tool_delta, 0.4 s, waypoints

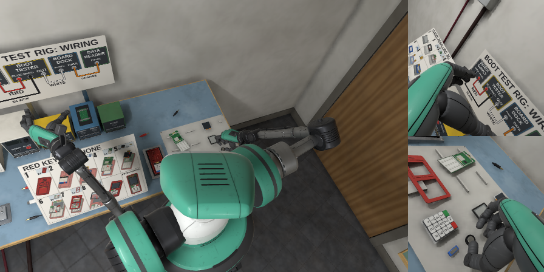R 243 1306 703, -10 99 -10, -78 -1 63, 13, tips 18 27 107, 18 66 108, 6 43 74, -10 40 66, -21 39 60. L -406 866 556, -12 27 96, 99 4 11, 96, tips 15 12 123, 21 -106 124, 4 -106 125, -13 -107 122, -28 -104 102. Base. Camera 1326, 10 86 50, 99 -11 0

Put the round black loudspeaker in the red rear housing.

R497498520500500499501t500500500m500500500r500500500l500500500 L500500500 B500500500
